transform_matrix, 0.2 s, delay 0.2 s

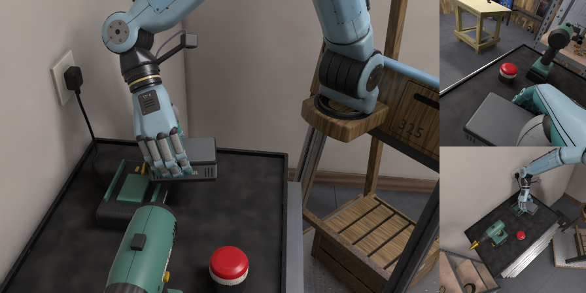R 717 -45 113, -28 17 -95, 51 86 0, 70, tips 15 2 125, 21 88 125, 4 87 125, -13 86 122, -28 87 109. Camera 1039 497 610, -48 -63 -61, -80 60 0
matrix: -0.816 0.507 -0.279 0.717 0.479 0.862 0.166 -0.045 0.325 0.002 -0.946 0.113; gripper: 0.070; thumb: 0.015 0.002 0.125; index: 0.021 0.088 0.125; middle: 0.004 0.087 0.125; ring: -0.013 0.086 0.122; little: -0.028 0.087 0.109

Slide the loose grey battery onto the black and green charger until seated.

matrix: -0.513 0.840 -0.176 0.727 0.795 0.542 0.272 -0.072 0.324 -0.001 -0.946 0.115; gripper: 0.056; thumb: 0.015 0.034 0.122; index: 0.021 0.071 0.124; middle: 0.004 0.077 0.124; ring: -0.012 0.082 0.122; little: -0.028 0.085 0.109
